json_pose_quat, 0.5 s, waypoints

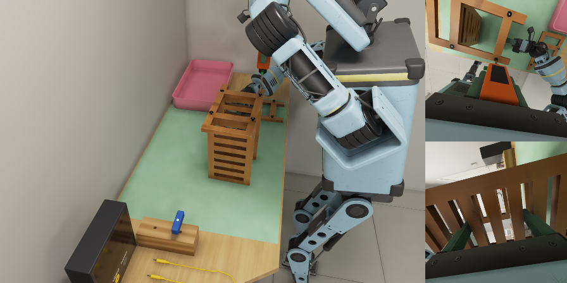R 397 -55 170, -4 100 -1, 1 -1 -100, 102. L 323 -55 475, 0 1 -100, 11 -99 -1, 42. Base. Camera 163 1034 992, 23 -73 -64, -95 -30 0
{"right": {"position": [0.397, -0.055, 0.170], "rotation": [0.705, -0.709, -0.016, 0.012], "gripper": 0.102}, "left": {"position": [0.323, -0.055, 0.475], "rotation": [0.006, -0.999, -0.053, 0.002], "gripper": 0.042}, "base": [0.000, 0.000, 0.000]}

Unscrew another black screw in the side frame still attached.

{"right": {"rotation": [0.707, -0.707, -0.017, 0.013], "gripper": 0.066}, "left": {"position": [0.326, -0.054, 0.477], "rotation": [0.010, -0.999, -0.053, 0.002], "gripper": 0.032}}
